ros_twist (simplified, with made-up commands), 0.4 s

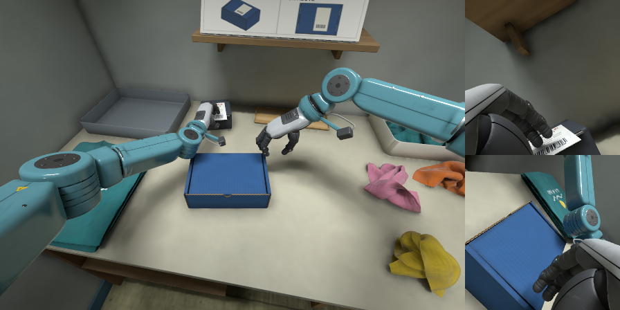R 546 -121 929, 10 0 -99, 0 100 0, 34, tips 15 22 124, 21 71 125, 4 72 125. L 761 58 881, 64 -32 -70, -76 -9 -65, 31, tips 15 -24 124, 21 -70 125, 4 -70 125. Base. Head 0 47. Camera 162 0 1327, 68 0 -73, 0 -100 0

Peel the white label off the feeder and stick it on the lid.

right_twist: {linear: {x: 0.000, y: 0.000, z: 0.000}, angular: {x: 0.00, y: 0.00, z: 0.00}}
right_gripper: {position: 0.029}
right_thumb: {thumb_x: 0.000, thumb_y: -0.002, thumb_z: 0.000}
right_index: {index_x: 0.000, index_y: -0.006, index_z: 0.000}
right_middle: {middle_x: 0.000, middle_y: -0.006, middle_z: 0.000}
left_twist: {linear: {x: 0.007, y: 0.001, z: 0.001}, angular: {x: -0.02, y: 0.00, z: -0.01}}
left_gripper: {position: 0.031}
left_thumb: {thumb_x: 0.000, thumb_y: 0.000, thumb_z: 0.000}
left_index: {index_x: 0.000, index_y: 0.000, index_z: 0.000}
left_middle: {middle_x: 0.000, middle_y: 0.000, middle_z: 0.000}
cmd_vel: {linear: {x: 0.000, y: 0.000}, angular: {z: 0.000}}
head: {pan: 0.00, tilt: 0.00}
